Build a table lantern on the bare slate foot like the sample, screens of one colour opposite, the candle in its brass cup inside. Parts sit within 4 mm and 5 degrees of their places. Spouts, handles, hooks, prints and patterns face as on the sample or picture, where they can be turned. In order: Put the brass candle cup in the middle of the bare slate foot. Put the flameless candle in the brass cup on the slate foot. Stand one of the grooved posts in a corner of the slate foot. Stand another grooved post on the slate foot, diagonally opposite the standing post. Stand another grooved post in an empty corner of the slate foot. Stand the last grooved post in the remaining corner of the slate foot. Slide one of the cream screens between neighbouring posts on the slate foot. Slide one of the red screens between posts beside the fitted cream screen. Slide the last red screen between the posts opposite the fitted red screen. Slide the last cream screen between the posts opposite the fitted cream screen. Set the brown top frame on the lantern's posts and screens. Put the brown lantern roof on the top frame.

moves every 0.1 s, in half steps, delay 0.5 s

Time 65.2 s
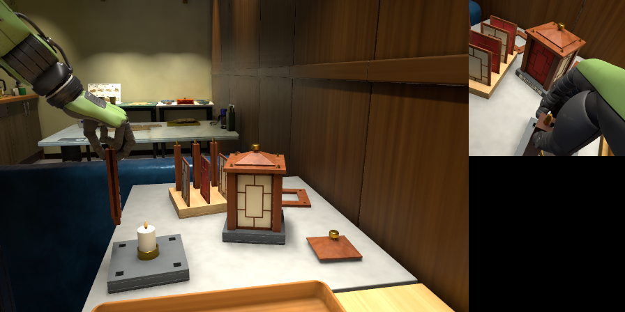C514 R437533414493596527596499528015t516532624i524561625m506561625r490543556e389435351

R502546502e502546500
R502540502e502540502
R500526502e500526500
hold
hold
hold
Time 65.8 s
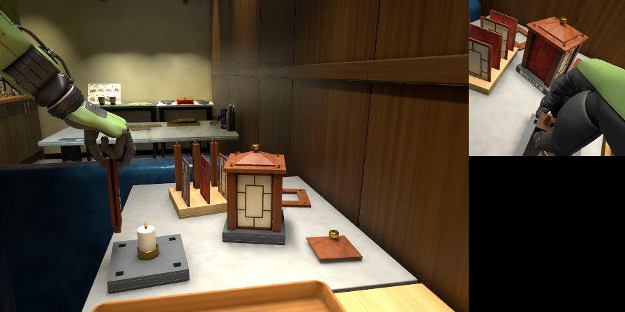C514 R437540414493596527596499528015t516532624i524561625m506561625r490543556e389443351

hold
R504494502
R506488506502500500500
R504490506
hold
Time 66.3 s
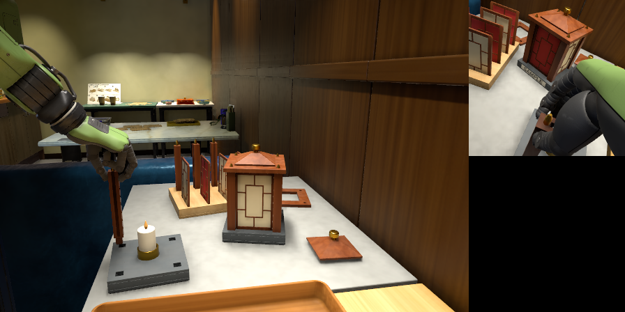C514 R437544414493596527596499528015t516532624i524561625m506561625r490543556e389446351

hold
hold
R500504500e500506500
R500516502e500518500
R500528502e500528500
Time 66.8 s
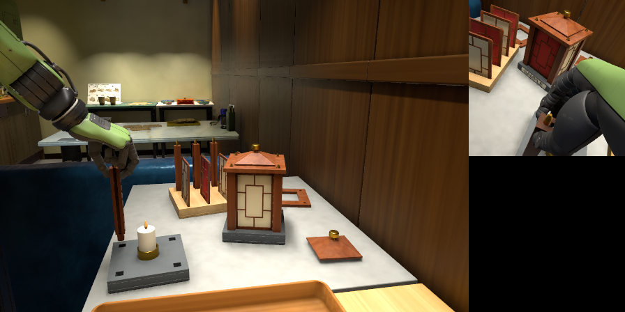C514 R438543415493596528596499528015t516532624i524561625m506561625r490543556e390445352

R500528500e500528500
R502516500e500516500
hold
hold
hold
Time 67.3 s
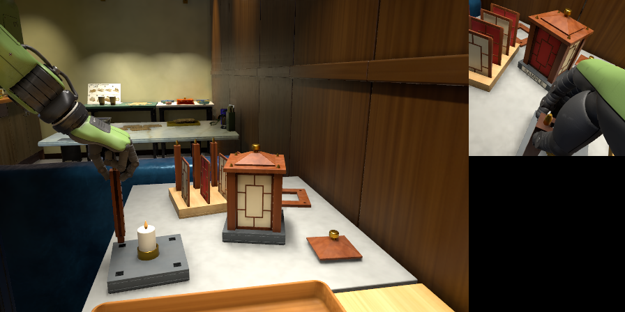C514 R438546415493596528596499528015t516532624i524561625m506561625r490543556e390448352

hold
R498506498
R498510498
R500512498
hold
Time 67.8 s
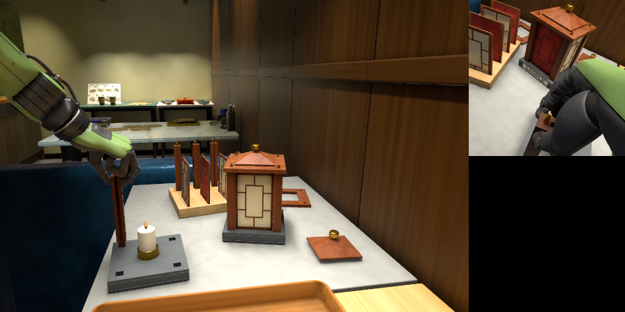C514 R438548416493596528596499528015t516532624i524561625m506561625r490543556e390450352

hold
hold
hold
hold
R498506494
R498502494
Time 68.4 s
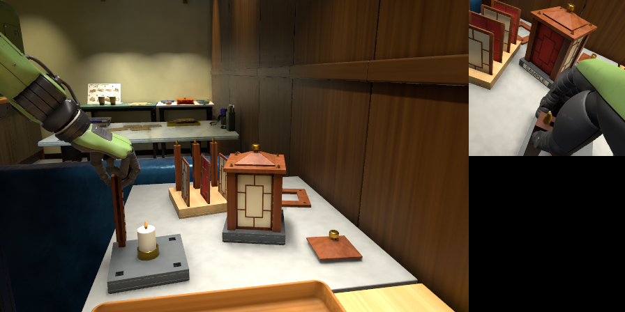C514 R438548416493596528596499528014t517532624i524561625m506560625r490543556e390450352

R498500494
hold
hold
hold
Rt500516495i499492497m500492497
Rt500505499i500497499m500497499
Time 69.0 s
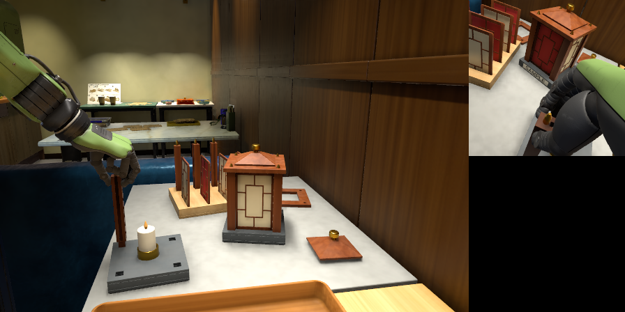C514 R438548415493596528596499528015t517531624i524561625m506561625r490543556e390450352

Rt500499500i500501500m500501500
Rt500498500i500502500m500502500
Rt500497500i500503500m500503500
Rt500496500i500504500m500504500
Rt499496500i500505500m500505500r500498504
Rt499498500r500497506
Rr500497507
Rr500499506
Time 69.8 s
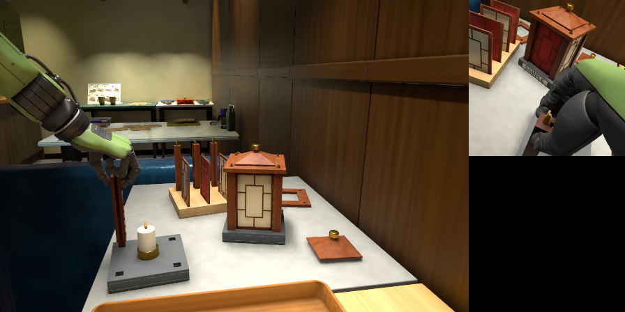C514 R438548415493596528596499528019t517529624i524563625m506563625r490543556e390450352

hold
Rr500501503
hold
hold
R500496502
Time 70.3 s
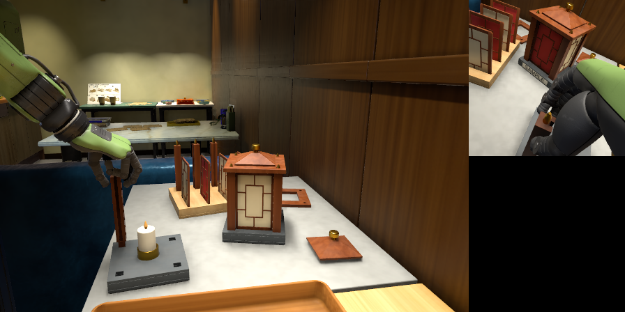C514 R438548415493596528596499528028t516525624i524569625m506568625r490540562e390450352

R500482502e500484500
R500468500e498470500
R500464500e498466498
R498474500e498474498
hold
R500498500
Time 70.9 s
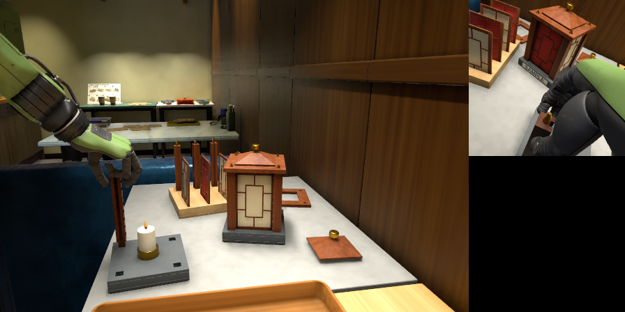C514 R438547415493596528596499528028t516525624i524569625m506568625r490540566e390449352

hold
hold
hold
R494500500498508496500t499505500i500495500m500495500
R490500497494514494500
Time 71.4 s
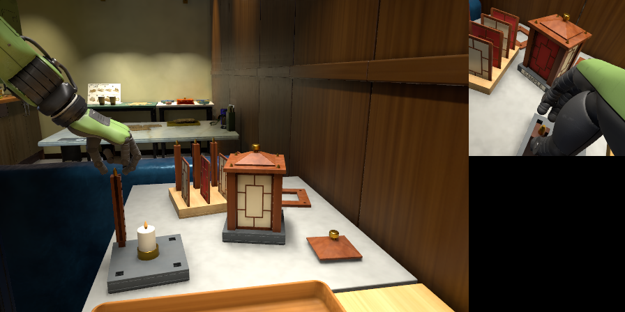C514 R438541415493596528596499528028t516525624i524569625m506568625r490540566e390443352

R490500497496512494500t500505500i499495500m500495500
Rt500505500i499495500m500495500
Rt500505500i500495500m500495500
R502500502t500505500i500495500m500495500
Rt500505500i500495500m500496500
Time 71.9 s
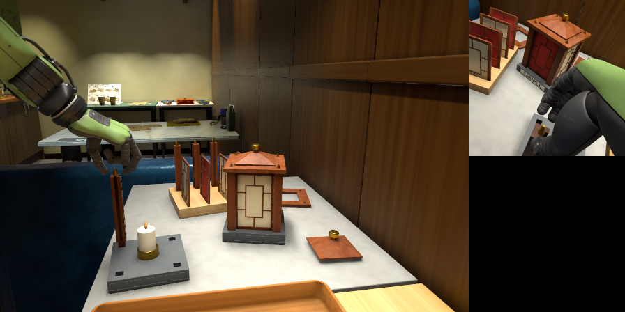C514 R438541415496596527597497524023t515528625i524566625m506566625r490540566e388445350

Rt500504499i500498499m500498499r500500499
Rt501508497i499496498m500496498r500500497
R500508500t501510496i499495498m499495497e504504502
R500520500m499495498r500500497e504518502
R500532500r500500497e502530502
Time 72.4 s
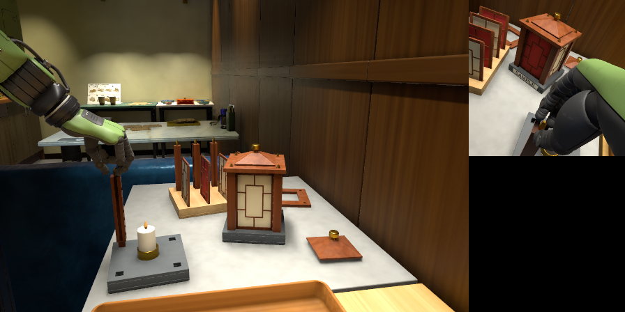C514 R437541415499596526598496521008t515535625i524559625m506558625r490540566e387446350

R500534498r500500497e500532500
R500530494500500502500r500500497e498524498
Rr500500497
R499514492
Rr500501498
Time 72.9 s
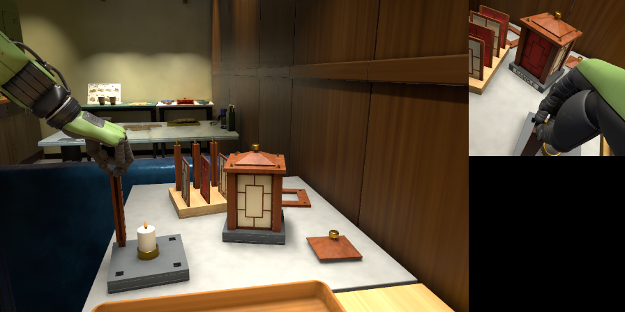C514 R437543415499596527598495521000t516541622i524556624m506552621r490541563e387449350

hold
hold
R498514494r500501499
R498518494
R498520494
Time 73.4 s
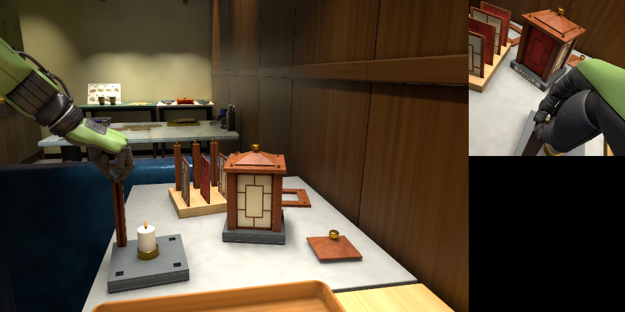C514 R437546416499596526598495521000t516541622i524555624m505551621r490541558e388451350

hold
hold
hold
R497514492
R497504492e492498495
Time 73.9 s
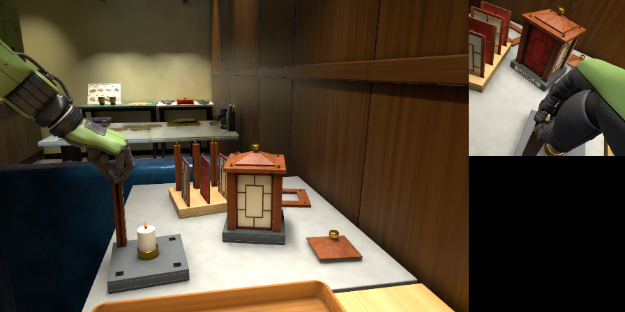C514 R437546416499596527598495521000t516541622i524555624m505551621r490542557e388452350

R497492492e492488495
R498486494r499501499e494484496
R498488498t500504499i499497499m500500501
Rt500502500i499497499m501501501
hold
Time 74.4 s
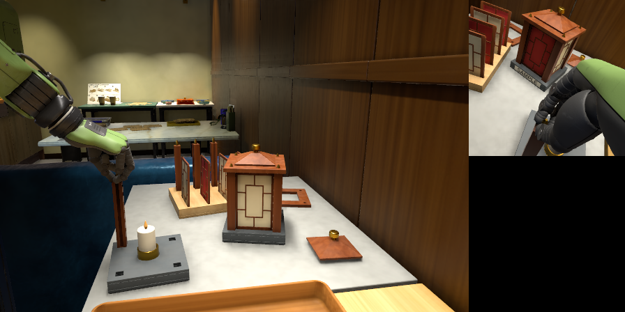C514 R437546416499596526598495521000t516541622i524555624m505551621r490542556e388451350

Rt500503499
Rt500504499i499495499m500499500
hold
Rt500503499
R500506502r501499501e500506500
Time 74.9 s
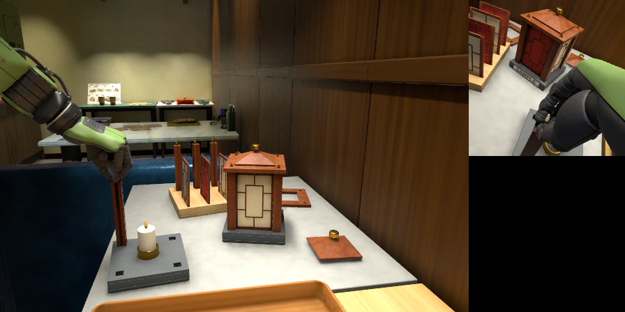C514 R437545415498596526598496521000t516542623i524557625m506552624r489543556e387449350

R500518502t500501500i499496499m500501500r501499502e500518500
R500526500i500497499r500499503e500524500
R498524498t500501500r500499503e500522500
R498522494t499501500r500499503
Rt499501500
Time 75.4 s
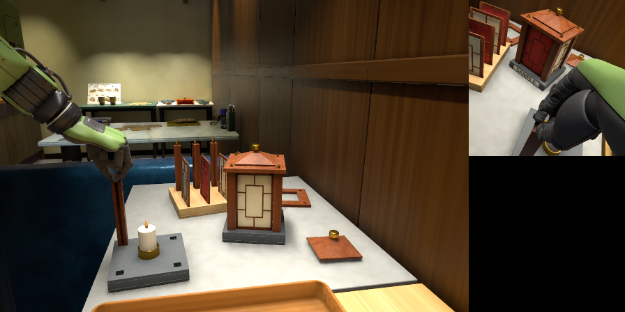C514 R437545415498596526598496521000t516541623i524557626m506552624r489543556e387450350

Rt499503499i499497499m500501502
Rt500504499r500500499
Rr500501498
R497518490t500505499i499496499m500500502
R497512490r500501498e492504493
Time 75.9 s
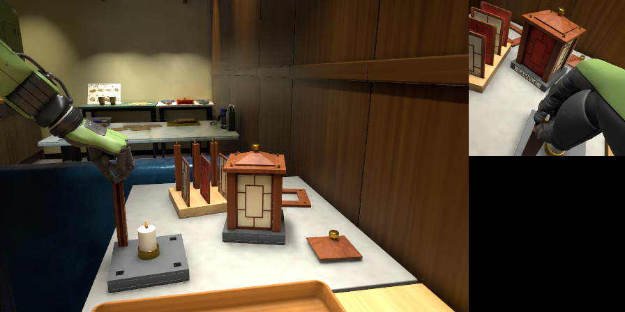C514 R437546416499596527598495521000t516541623i524555625m506551622r490541560e388452351

R497504490r500501498e492498493
R497500490t499504499i499497499e492498493
R496502494t499503499i499498499m500502501
Rt500501499m500502501r500499501
Ri499498499r500499503
Rt500499500r500498504
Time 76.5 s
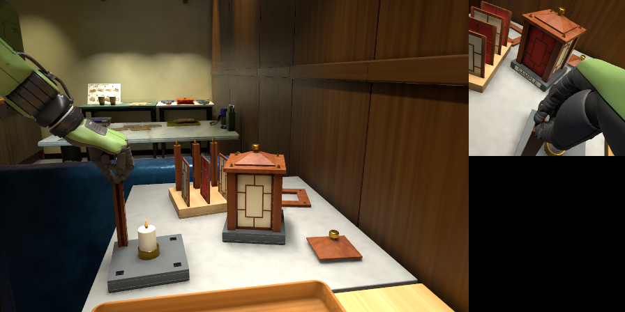C514 R437546416499596526598496521000t516541624i524555625m506551623r490543557e388451350

hold
R498500498t500503499
R498494498t500504499i499497499
R498490498t500503499r500501499
R500492500t500501500
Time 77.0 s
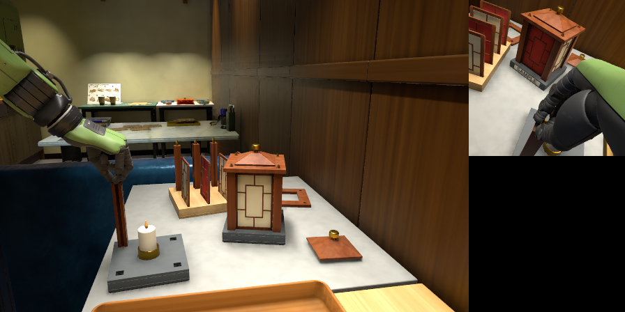C514 R437546415498596526598496521000t516540623i524556625m506551623r490542559e387451350

Rt500501500i500497499
hold
Rt499500500i500498500r500499501
Rt500499500m500501501r500499502
Ri499499500
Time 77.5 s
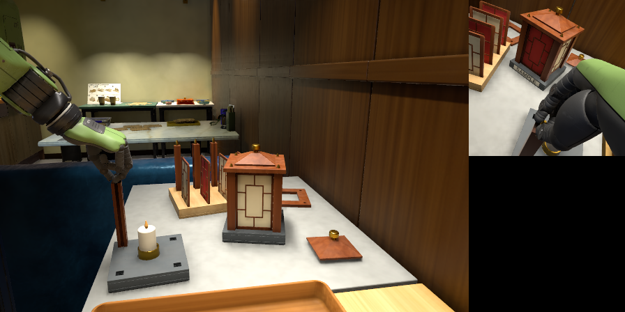C514 R437545415498596526598496521000t516541623i524556625m506553624r490542560e387449350

R502500502500498502500m501502500r500500502
R502500504502494504500m501502500
R502500504r500500502
Rt500499500m500502501
Rm500501501
hold
Rt500495501i500504500m500507502r500499502
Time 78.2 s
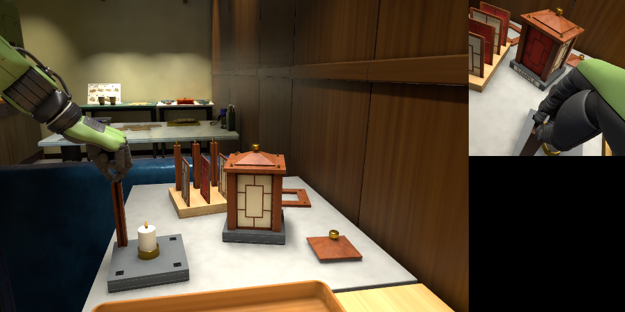C514 R437544415497596526597497522000t515540624i524556626m506553624r490541562e388448351

Rt500487501i501514500m500517501
Rt500483501i501519499m500524501
Ri500516498m500519499
Ri499506500m500506500
Ri499500501m500498500
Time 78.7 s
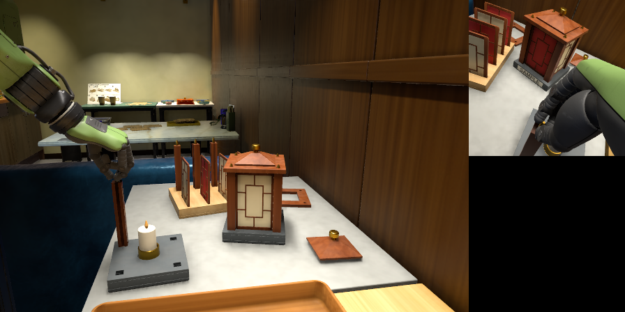C514 R437544415496596527597498524001t515539624i524556626m506553624r490541564e389448351

hold
Ri500498500
hold
hold
R500496500
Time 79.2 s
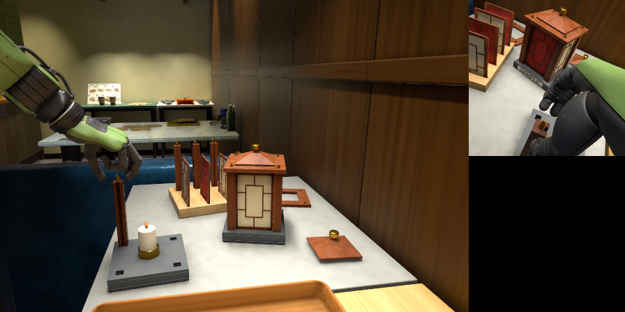C514 R437544415496596527597498524039t515522625i524575625m506576625r490540566e389448351

R500484500e502484502
R500468500e502466502
R500454500e502456500
R500450500e500454500
R498454500e500456500
R498466500e500466500
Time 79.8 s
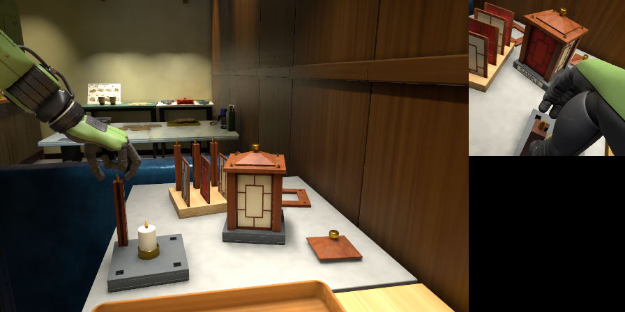C514 R437543415496596527597498523037t515521625i524573625m506573625r490540566e389446351

hold
R500498500
hold
hold
hold
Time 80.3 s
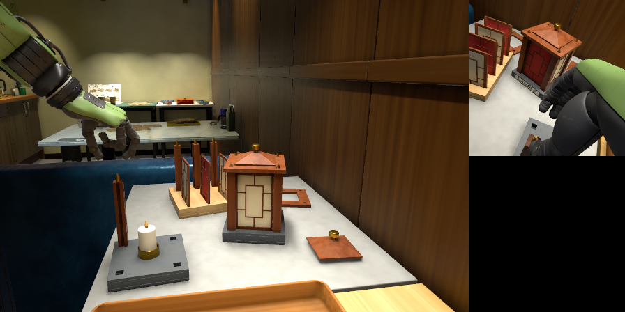C514 R437531415496596527597498524037t515521625i524573625m506573625r490540566e389435351

hold
B500500505
B500500514
B500500526
B500500537
R502498502 B500500546
B500500554
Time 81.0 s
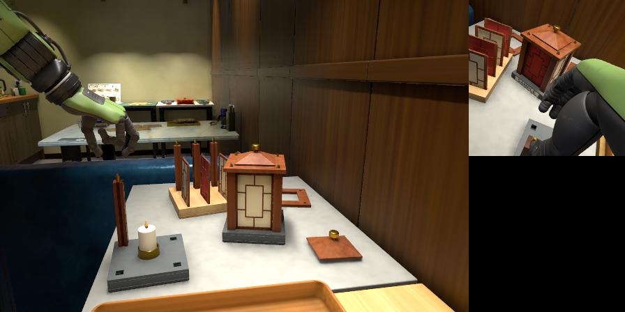C514 R437531415496596527597498523037t515521625i524573625m506573625r490540566e389435351

B500500561
R498498500500498500500 B500500568
B500500573
R500500502 B500500578
B500500580
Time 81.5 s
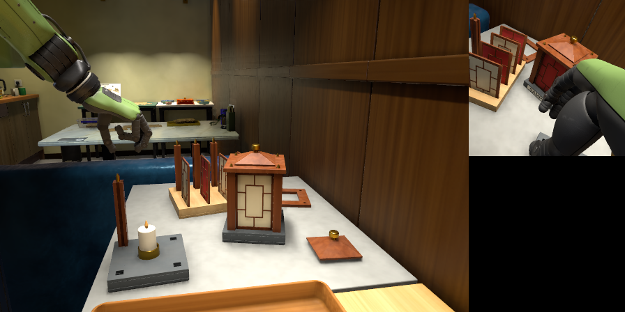C514 R443531429493596526594498535037t515521625i524573625m506573625r490540566e405434361

B500500581
B500500581
B500500581
B500500578
B500500573
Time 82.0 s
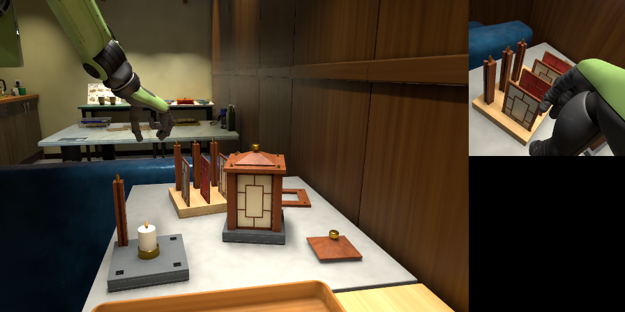C514 R448531461486596523580498559037t515521625i524573625m506573625r490540566e431434386

B500500566
B500500560
B500500552
B500500543
R500500498 B500500534
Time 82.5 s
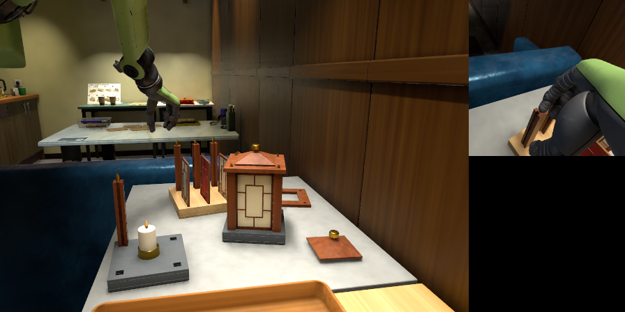C514 R445531496479596518560498580037t515521625i524573625m506573625r490540566e449434418

B500500524
B500500513
R500500498
hold
hold
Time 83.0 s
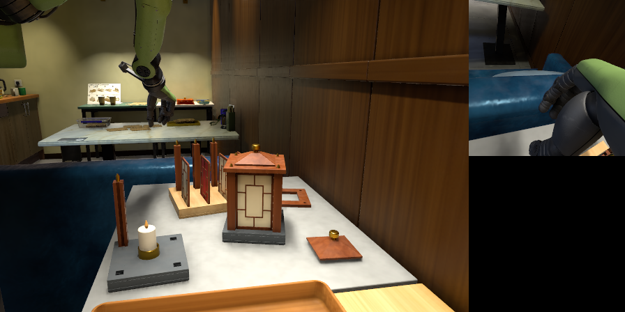C514 R437531518476596514543498590037t515521625i524573625m506573625r490540566e456434441

hold
hold
R502498502500494498500
R506496504500488496500
R510494507502482494500
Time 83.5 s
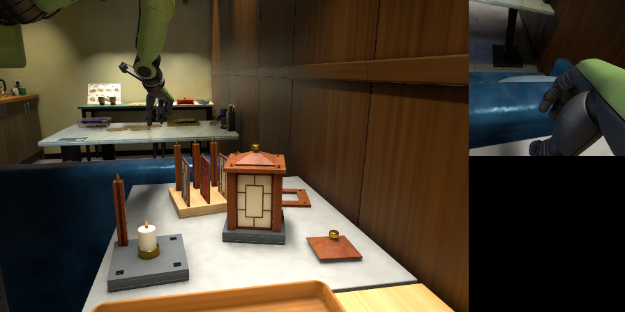C514 R435531522476596513539498592037t515521625i524573625m506573625r490540566e457435444

R515494509503476492500
R522496507503470492500
R530498506500466494500
R538500501500464496500
R545502493500464496500
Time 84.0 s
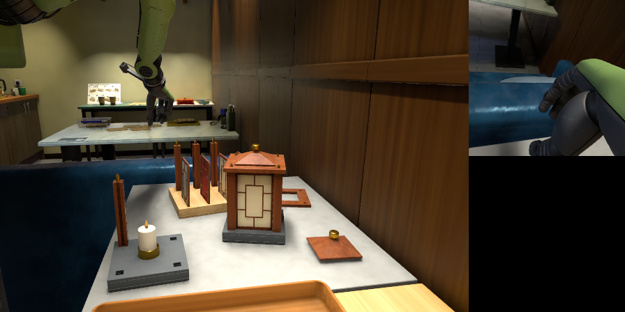C514 R436531522477597512534497594037t515521625i524573625m506573625r490540566e457434444

R551502483502464496500
R558502476502466494500
R568504469503466490500
R573508465501466486500
R565514464501470484500
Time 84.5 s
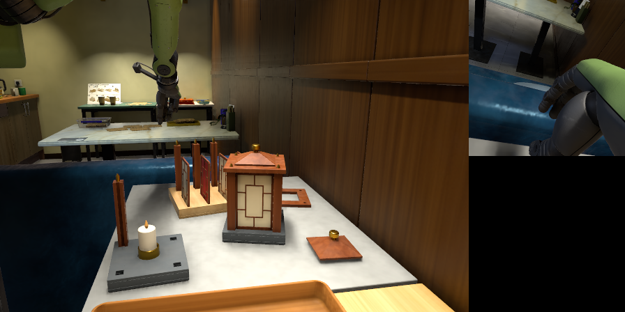C514 R444530523480598507505494600037t515521625i524573625m506573625r490540566e457432447

R552518468499472482500
R536522474497476482500
R521520481497482486500
R511516489497488490500
R506510494498492494500
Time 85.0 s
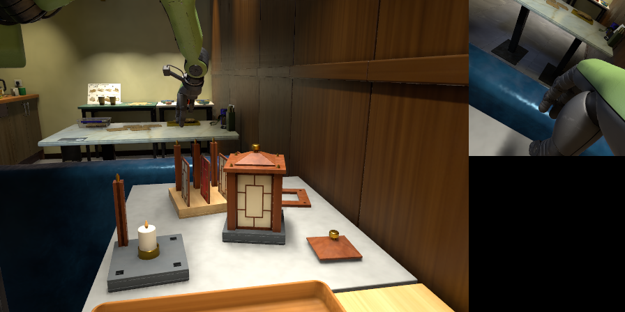C514 R461532515487599503472493596037t515521625i524573625m506573625r490540566e457433448

R502504498498496496500
hold
R500500500500500500500
hold
hold
